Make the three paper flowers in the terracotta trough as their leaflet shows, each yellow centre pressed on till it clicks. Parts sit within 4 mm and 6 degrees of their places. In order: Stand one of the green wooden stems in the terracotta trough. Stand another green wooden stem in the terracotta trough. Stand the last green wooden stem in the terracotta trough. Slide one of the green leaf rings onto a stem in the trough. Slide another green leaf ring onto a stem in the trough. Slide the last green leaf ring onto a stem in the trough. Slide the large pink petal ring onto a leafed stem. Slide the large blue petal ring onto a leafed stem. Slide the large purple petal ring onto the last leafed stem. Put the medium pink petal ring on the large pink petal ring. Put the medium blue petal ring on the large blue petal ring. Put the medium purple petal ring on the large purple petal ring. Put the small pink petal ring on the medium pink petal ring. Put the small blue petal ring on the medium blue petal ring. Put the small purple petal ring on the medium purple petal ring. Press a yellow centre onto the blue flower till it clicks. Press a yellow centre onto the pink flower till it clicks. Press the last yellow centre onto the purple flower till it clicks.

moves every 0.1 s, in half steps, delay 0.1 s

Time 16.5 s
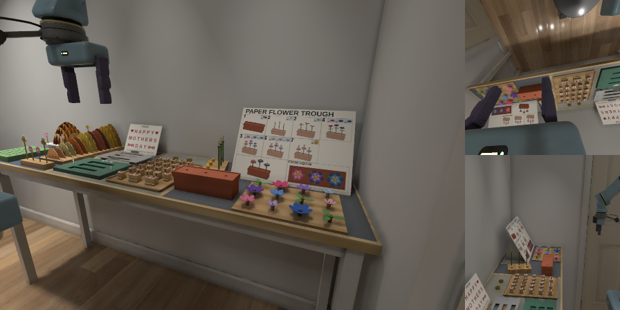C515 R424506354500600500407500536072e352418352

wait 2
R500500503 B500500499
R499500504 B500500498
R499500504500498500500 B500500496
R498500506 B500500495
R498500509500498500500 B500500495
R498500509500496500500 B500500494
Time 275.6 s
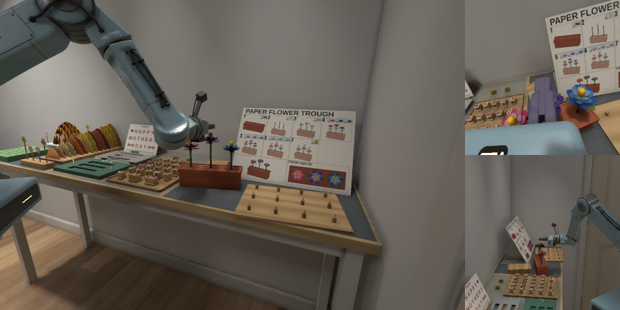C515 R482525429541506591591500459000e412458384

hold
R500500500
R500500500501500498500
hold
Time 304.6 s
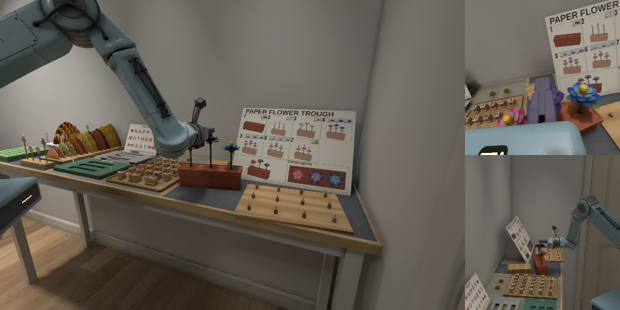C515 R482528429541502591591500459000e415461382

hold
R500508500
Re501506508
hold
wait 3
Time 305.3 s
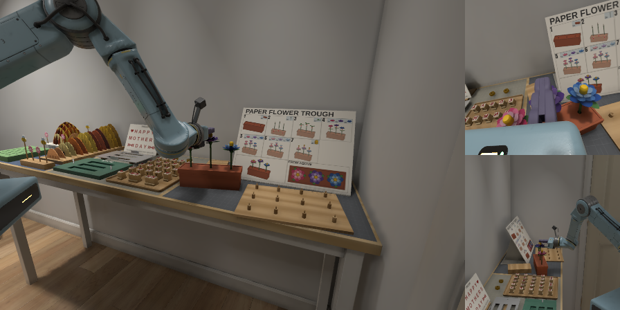C515 R482528429541501591591500459000e415461383

R500510500
hold
hold
hold
hold
R500512500
hold
hold
hold
hold
R500514500
hold
hold
hold
R500516500
hold
hold
hold
hold
R500518500
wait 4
R500520500
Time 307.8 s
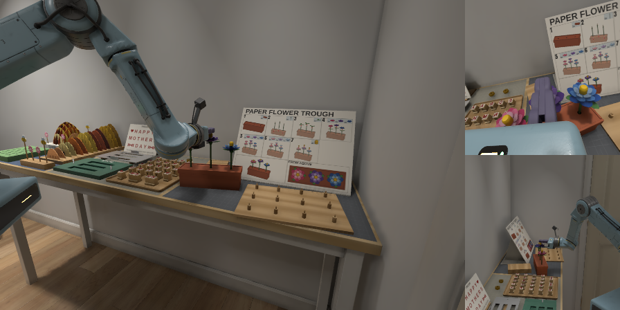C515 R482528429541501591591499459000e415461382

hold
R500520500
hold
hold
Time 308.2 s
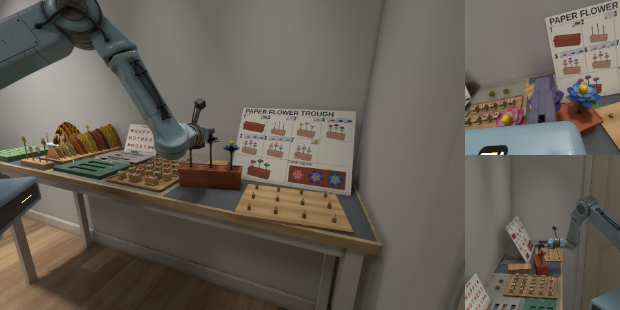C515 R482529429541501591591499459000e415462382

hold
R498520499
hold
R500522500
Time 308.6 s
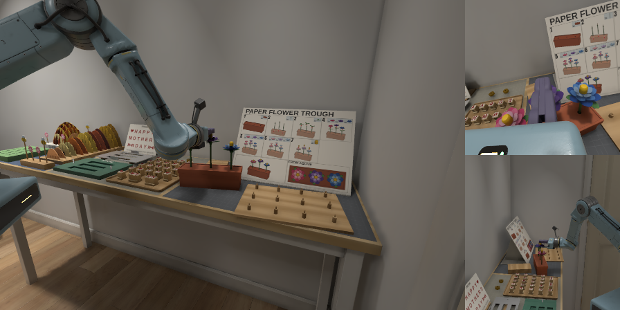C515 R482529429541500591591499459000e415462382

hold
hold
hold
hold
R500524500
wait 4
R500526500
hold
hold
hold
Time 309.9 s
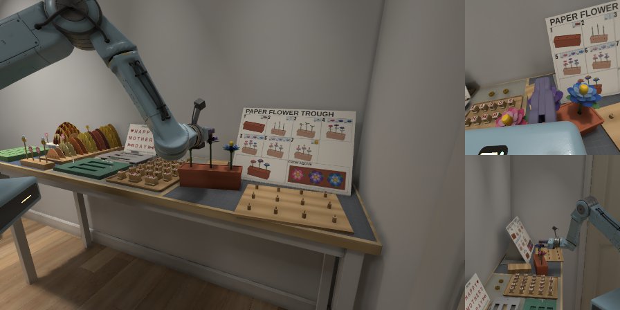C515 R482529429541500591591499459000e416462382

hold
R500528500
hold
hold
hold
hold
R500530500
hold
hold
hold
R501532498
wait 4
R500534500
hold
R500536500
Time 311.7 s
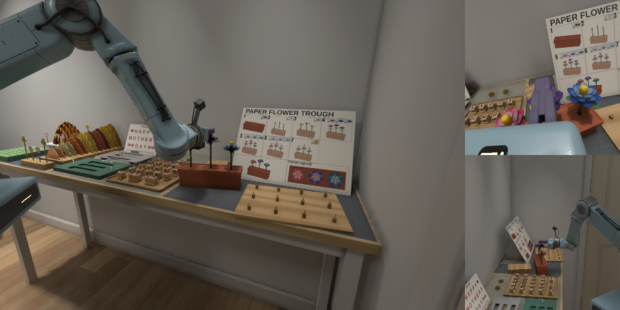C515 R482529429541499591591498459000e416462382

hold
hold
hold
R500538500
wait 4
R498540499
hold
hold
hold
R500542500
hold
hold
hold
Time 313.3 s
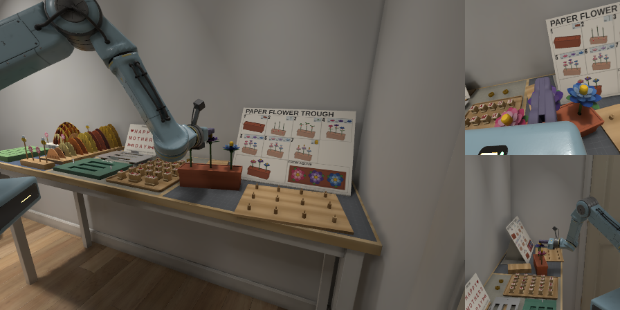C515 R482529429541498591591498459000e416462382

hold
R500544500
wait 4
R500546500
hold
R500548500
hold
hold
R499536502
R499524502
R499514502
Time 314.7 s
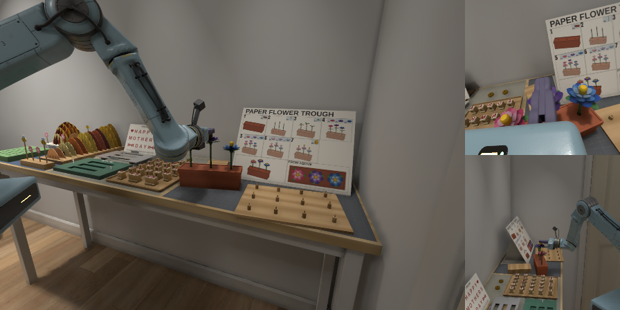C515 R482529429541499591591499459000e416462382

R500504500
R500498500
R500496500
R500490500
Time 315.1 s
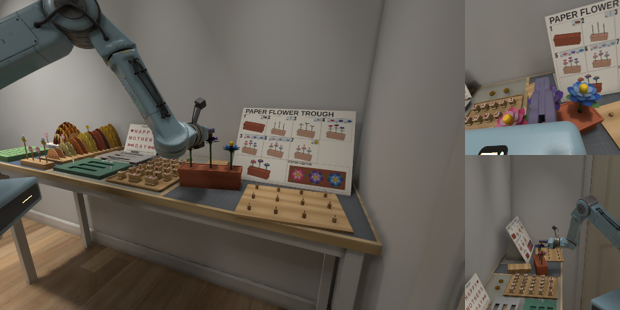C515 R482528429541502591591500459000e414460382

R500488500
R500492500
R500498500
hold
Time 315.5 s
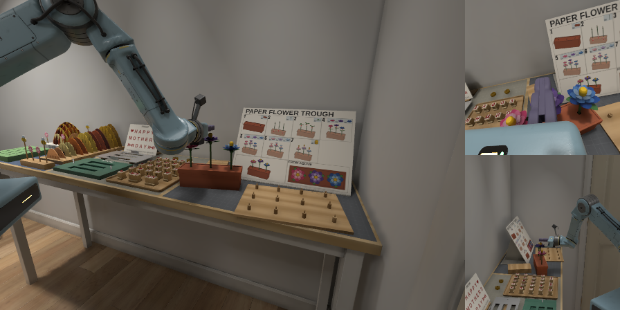C515 R482526429541502591591500458000e413459382

hold
R500500500493500502519
R500500500485498506500
R498498499481500508500
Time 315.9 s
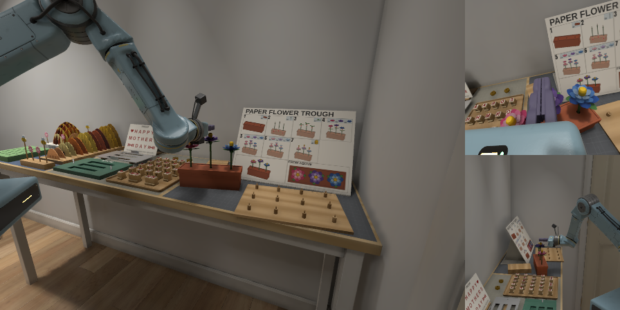C515 R482526429541508591591500459010e412457383

R500498497480500509500
R498498499480500509500
R501500498478500511500
R500500497475500511500
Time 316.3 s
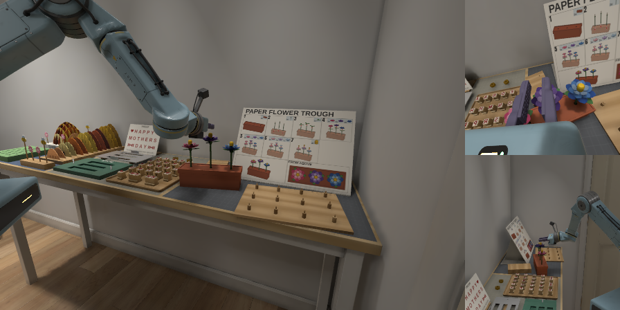C515 R482526428540525588591500459019e406454386

R499500494473500511500
R502500491470500511500
R502500488467500515500
R500500487467500515500
